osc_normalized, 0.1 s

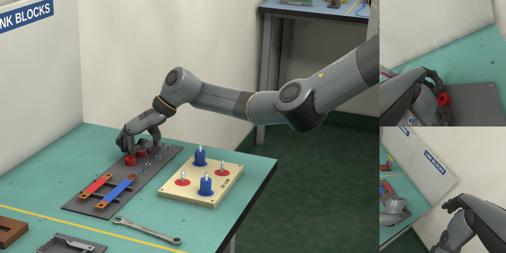R 495 -156 453, 0 0 -100, 100 0 0, 96, tips 17 -13 122, 29 106 124, 6 107 125, -18 107 121. L 695 32 10, 0 0 -100, -95 -31 0, 20, tips 17 -21 108, 26 -71 109, 6 -44 75, -13 -40 66. Camera 445 1500 719, 8 -92 -39, -100 -9 2

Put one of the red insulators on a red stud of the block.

[0.000, 0.000, 0.000, 0.000, 0.000, 0.000, -1.00, 0.000, 0.000, 0.000, 0.000, 0.000, 0.000, 0.000, 0.000, 0.000, 0.000, 0.000, 0.000, -0.002, -0.001, -0.003, 0.000, 0.000, 0.000, 0.58, 0.000, 0.000, 0.000, 0.000, 0.000, 0.000, 0.000, 0.000, 0.000, 0.000, 0.000, 0.000]
